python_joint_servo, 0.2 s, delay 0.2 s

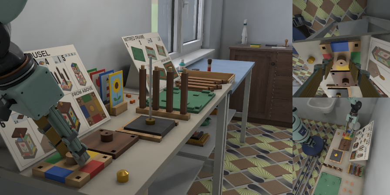R joints -18 56 93 -30 53 -34, 791 110 50, -13 -47 -87, 97 -26 0, 60. Torso joints 144. Camera 329 661 384, 41 -87 -27, -91 -43 0
arm.servo_j([-0.322, 0.972, 1.614, -0.531, 0.927, -0.586])
arm.gripper.move(0.060)
torso.move(0.144)

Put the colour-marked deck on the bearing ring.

arm.servo_j([-0.322, 0.972, 1.616, -0.532, 0.926, -0.585])
arm.gripper.move(0.023)
